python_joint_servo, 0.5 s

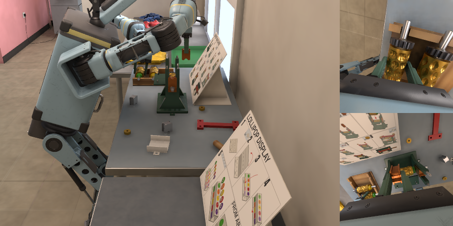R joints 136 11 -88 77 -70 101 -101, 503 -19 273, 1 0 -100, -20 -98 0, 25. L joints 137 75 -123 136 -86 85 -41, 308 327 47, -16 3 -99, 97 -17 -17, 50. Torso joints 431. Base. Camera 141 -1623 762, 15 88 -45, 98 -17 0
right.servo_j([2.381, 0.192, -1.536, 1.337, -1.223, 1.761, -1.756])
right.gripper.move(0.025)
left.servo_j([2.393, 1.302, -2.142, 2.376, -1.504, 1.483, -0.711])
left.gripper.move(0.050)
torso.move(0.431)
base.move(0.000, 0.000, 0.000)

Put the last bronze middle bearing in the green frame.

right.servo_j([2.459, 0.032, -1.504, 1.310, -1.140, 1.775, -1.621])
right.gripper.move(0.016)
left.servo_j([2.390, 1.302, -2.145, 2.375, -1.506, 1.479, -0.711])
left.gripper.move(0.041)
